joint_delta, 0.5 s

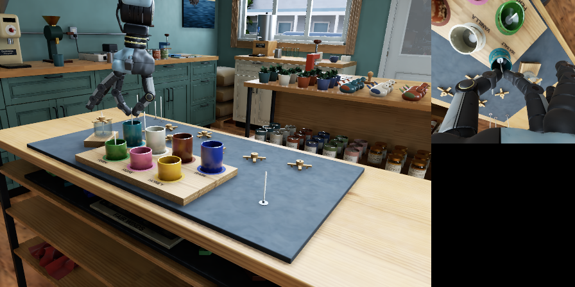R joints 33 45 54 114 139 -48 97, 628 111 142, -7 8 -99, -59 80 11, 0, tips 0 -13 176, 30 110 168, 0 9 178, -30 112 167. Torso joints 574. Camera -6 -642 365, 77 54 -32, 58 -81 3

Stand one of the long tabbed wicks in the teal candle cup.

R495505492503492509504500t500503499i500500500m500496498r500500500
